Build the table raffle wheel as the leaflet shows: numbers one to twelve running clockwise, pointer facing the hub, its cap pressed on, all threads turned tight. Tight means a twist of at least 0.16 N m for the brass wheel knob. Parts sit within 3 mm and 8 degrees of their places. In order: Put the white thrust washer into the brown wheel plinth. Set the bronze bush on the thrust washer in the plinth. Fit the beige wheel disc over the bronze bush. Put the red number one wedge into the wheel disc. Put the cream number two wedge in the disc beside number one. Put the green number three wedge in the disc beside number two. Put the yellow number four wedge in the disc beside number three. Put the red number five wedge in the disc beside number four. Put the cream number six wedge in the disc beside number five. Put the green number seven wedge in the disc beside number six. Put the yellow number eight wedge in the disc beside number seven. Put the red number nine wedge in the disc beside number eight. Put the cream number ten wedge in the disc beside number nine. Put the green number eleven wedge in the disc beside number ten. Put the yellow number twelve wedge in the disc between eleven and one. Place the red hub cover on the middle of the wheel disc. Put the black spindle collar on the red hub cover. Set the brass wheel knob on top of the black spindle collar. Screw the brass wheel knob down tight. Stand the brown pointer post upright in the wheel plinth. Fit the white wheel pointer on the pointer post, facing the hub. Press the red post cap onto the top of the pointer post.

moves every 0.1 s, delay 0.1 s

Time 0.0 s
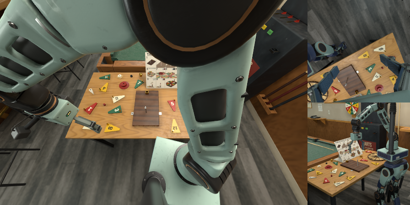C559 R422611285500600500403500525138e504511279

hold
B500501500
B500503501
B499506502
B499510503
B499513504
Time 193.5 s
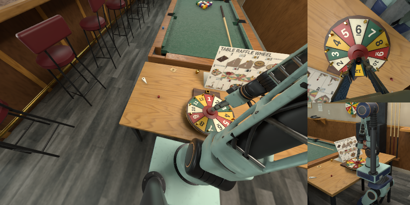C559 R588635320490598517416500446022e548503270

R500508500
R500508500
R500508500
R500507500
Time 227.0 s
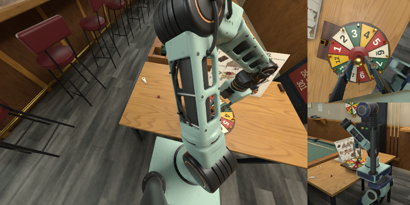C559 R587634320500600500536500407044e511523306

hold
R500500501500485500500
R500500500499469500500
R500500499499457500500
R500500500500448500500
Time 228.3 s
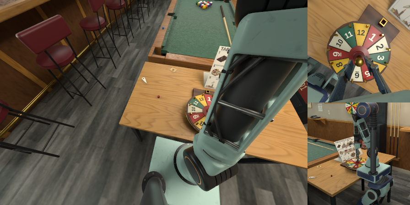C559 R587634320500600500573500568044e532507284

R499501500500443501500
R500500501500443501500
R501500500500444500500
R500500500500444500500e505499495
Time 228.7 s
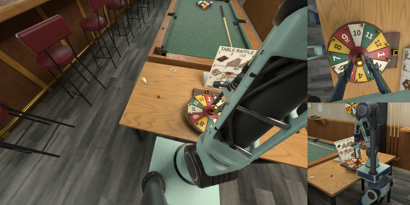C559 R587634320500600500495500600044e538505279

R499500500499443500500
R499500500499442500500
R500500499500443500500
R500500500500444500500
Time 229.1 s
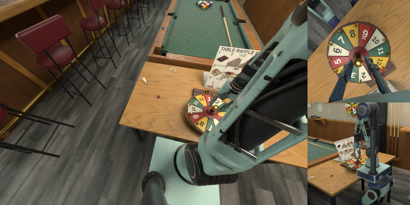C559 R587634320500600500420500560044e541504277

R500500500500444500500
R500500500500443500500
R500500500500443500500
R500500500500445500500
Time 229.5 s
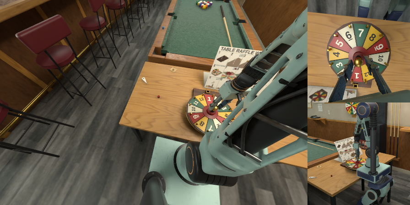C559 R587634320500600500403500477044e543504274

R500500500499453500500
R500500500500463500474
R500500500500480500500
hold
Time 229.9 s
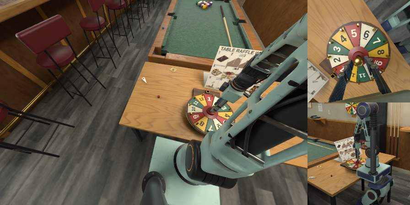C559 R587634320500600500441500419043e545503273

hold
R499501499
hold
hold
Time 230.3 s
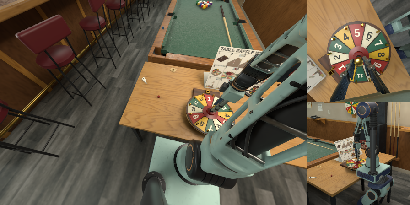C559 R587634321500600500446500416030e545503273

hold
R499501499500515500500
R499501499500531500500
R499501499500544500500e495501505
R499501499500553500500
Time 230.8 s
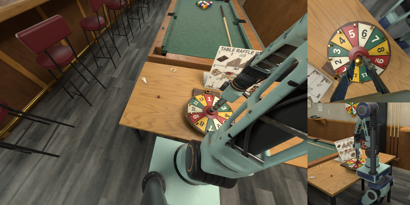C559 R587634321500600500423500436030e544503273

R499501499500557500500
R499501499500558500500
R499501499500559500500
R499501499500558500500
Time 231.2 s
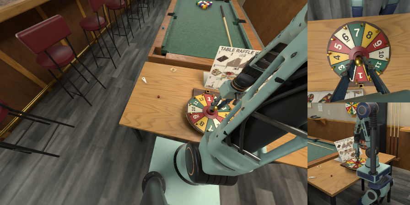C559 R587634321500600500401500516030e542504276

R499500499500558500500
R499500499500558500500
R499500499500559500500e491501507
R499500499501559500500
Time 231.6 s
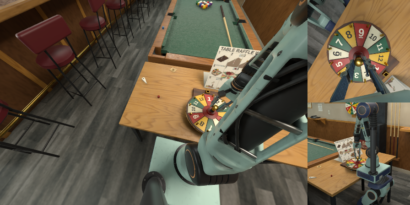C559 R587634321500600500448500586030e540504277

R499500499501559500500
R499500499500558500500
R499500499500559500500e487504511
R499500499501558500500
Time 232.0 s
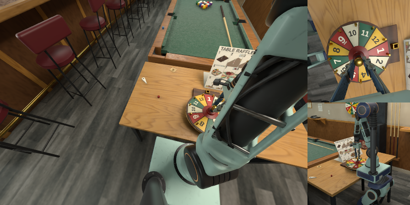C559 R587634320500600500533500595030e536505281

R499500500501559500500
R499500500501558500500e481508515
R499500500500558499500
R499500500500559499500
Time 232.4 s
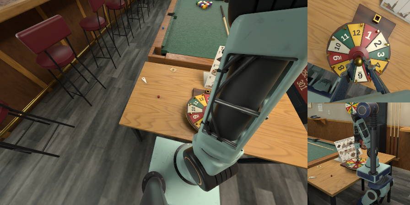C559 R587634320499600500594500535030e530508287

R499499500500558499500
R499499500500558499500
R500499500500557500500
R500499500500556500500
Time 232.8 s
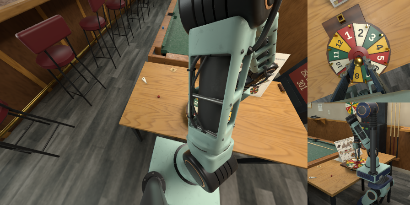C559 R587634320500600500586501450030e520514296

R500499500500548499500
R500499500500536499500e483520519
R500499500500520500500
hold
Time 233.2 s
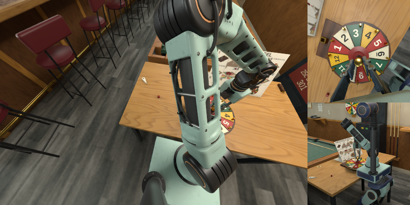C559 R587635320500600500538500408030e511523305

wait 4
R500498500
hold
hold
R500498500500500500513
hold
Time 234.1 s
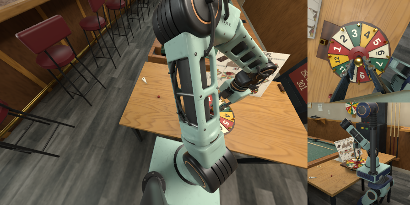C559 R587635320500600500537500407030e511524307

hold
hold
hold
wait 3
R500501500
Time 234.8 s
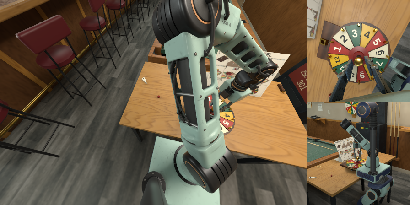C559 R587634321500600500537500407044e511524306

hold
hold
hold
R500500499500487500500
R500500499500472500500
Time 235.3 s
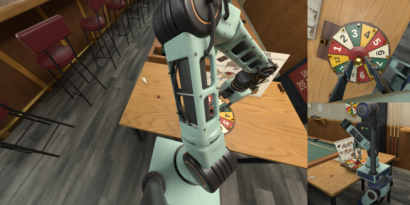C559 R587634321500600500537500407044e511524307

R500500500500460500500
R500500500499451500500
R500500500499448500500
R500500500500447500500
